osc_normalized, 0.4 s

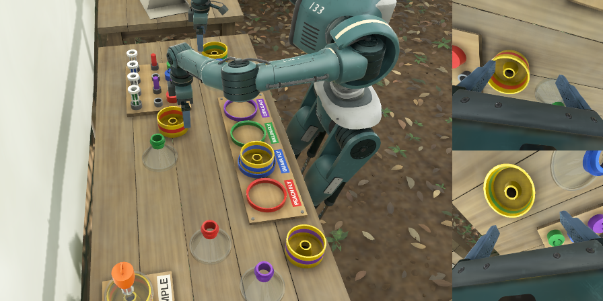R 376 -393 107, 1 -1 -100, 20 98 0, 110. L 480 -3 95, 0 0 -100, 0 100 0, 110. Base. Camera 541 1125 1053, -12 -69 -71, -99 17 0

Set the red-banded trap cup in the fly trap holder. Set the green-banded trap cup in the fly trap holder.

[-0.263, -0.094, -0.125, 0.000, 0.000, 0.000, -1.00, 0.209, -0.201, -0.060, 0.000, 0.000, 0.000, -1.00, 0.000, 0.000, 0.000]
